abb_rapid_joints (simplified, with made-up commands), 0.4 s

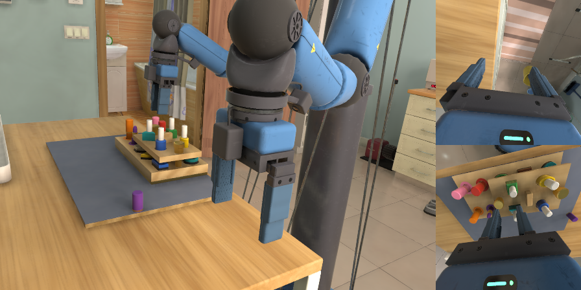R joints -4 -9 127 -1 -114 3, 362 -217 166, 8 0 -100, 0 100 0, 34. L joints 23 21 91 1 -113 -23, 504 385 185, 0 0 -100, 0 100 0, 94. Torso joints 793. Base. Camera 761 705 409, -52 -79 -32, -85 53 7
T_ROB_R: MoveAbsJ [-3.7,-9.4,126.9,-1.5,-113.7,3.0], v10, fine, tool0;
T_ROB_R: g_MoveTo 34.3;
T_ROB_L: MoveAbsJ [23.3,21.2,90.7,0.6,-112.6,-23.1], v10, fine, tool0;
T_ROB_L: g_MoveTo 94.0;
Set_torso [793.0];
Set_base [0.0,0.0,0.0];

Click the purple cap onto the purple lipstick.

T_ROB_R: MoveAbsJ [-16.4,1.1,115.6,-0.7,-113.6,16.0], v300, fine, tool0;
Set_base [-0.1,0.0,0.0];
